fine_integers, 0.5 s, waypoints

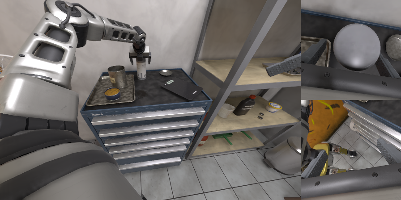R 370 -28 282, -27 70 -66, 96 21 -18, 110. L 594 550 122, 43 40 -81, 69 -73 0, 103. Camera 106 55 354, 59 50 -63, 64 -77 0
37017,-2794,28186,-15437,-17682,-4867,11000,59424,54979,12151,-25899,-10282,-8483,10309

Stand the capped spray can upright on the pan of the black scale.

36998,-2794,28192,-15434,-17681,-4865,11000,59594,55093,11949,-25899,-10279,-8519,6309
